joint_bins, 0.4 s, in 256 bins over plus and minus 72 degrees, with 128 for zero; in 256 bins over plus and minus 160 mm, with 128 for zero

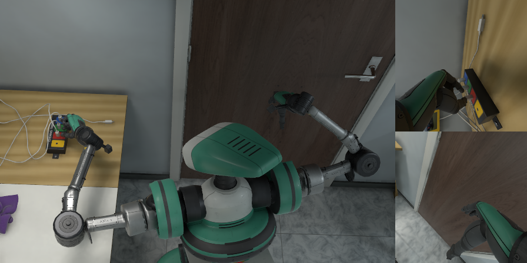R joints 142 90 -69 136 -79 100 -133, 397 -280 981, -1 1 -100, 100 0 -1, 96, tips 15 -12 123, 21 106 124, 4 106 125, -13 107 122, -28 104 102. L joints 86 99 -60 123 40 -58 9, 562 501 853, 25 72 -65, -96 29 -4, 4, tips 14 -35 124, 16 -63 126, 7 -45 63, -10 -43 56, -22 -42 51. Torso joints 73. Base. Camera -551 363 2500, 51 -18 -84, -24 -97 6

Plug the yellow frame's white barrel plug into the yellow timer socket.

128 128 128 128 128 128 128 255 128 128 128 128 128 128 128 128 128 128 128 128 128 128 128 133 116 138 111 173 120 117 35 129 131 129 128 127 128 128 128 133 128 129 133 128 129 132 128 128 128 128
